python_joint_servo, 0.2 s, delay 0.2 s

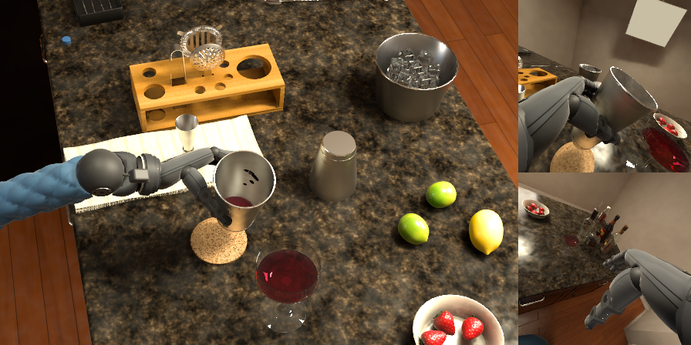R joints 109 3 -83 99 -108 99 -86, 424 80 369, 0 0 -100, 100 0 0, 96, tips 17 -13 122, 29 106 124, 6 107 125, -18 107 121. L joints -5 9 36 116 -4 -45 77, 436 580 150, 85 7 -51, -3 -98 -18, 74, tips 16 -3 126, 28 -93 126, 6 -93 126, -17 -92 121. Torso joints 524. Camera 818 -95 1170, -29 56 -78, 87 49 4
right.servo_j([1.897, 0.044, -1.446, 1.734, -1.890, 1.726, -1.498])
right.gripper.move(0.096)
right.move_thumb(0.017, -0.013, 0.122)
right.move_index(0.029, 0.106, 0.124)
right.move_middle(0.006, 0.107, 0.125)
right.move_ring(-0.018, 0.107, 0.121)
left.servo_j([-0.085, 0.159, 0.633, 2.027, -0.073, -0.790, 1.341])
left.gripper.move(0.074)
left.move_thumb(0.016, -0.003, 0.126)
left.move_index(0.028, -0.093, 0.126)
left.move_middle(0.006, -0.093, 0.126)
left.move_ring(-0.017, -0.092, 0.121)
torso.move(0.524)

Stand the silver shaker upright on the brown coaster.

left.servo_j([-0.161, 0.045, 0.633, 2.054, -0.238, -0.673, 1.708])
left.gripper.move(0.058)
left.move_thumb(0.018, -0.025, 0.127)
left.move_index(0.030, -0.075, 0.127)
left.move_middle(0.004, -0.087, 0.126)
left.move_ring(-0.019, -0.091, 0.121)
